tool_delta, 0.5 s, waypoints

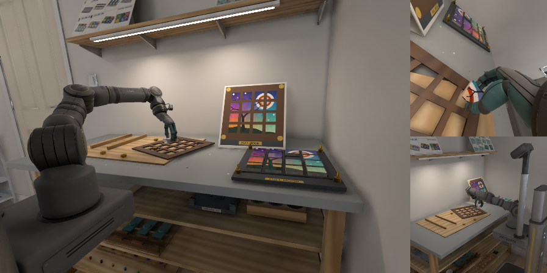R -164 194 876, 0 100 1, 58 1 -81, 43, tips 13 11 104, 18 66 105, 4 67 105. Base. Camera 273, -1 22 98, 100 6 0

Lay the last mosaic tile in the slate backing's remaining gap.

R532655500499500599485t501513498i500492499m500494499 B500500500
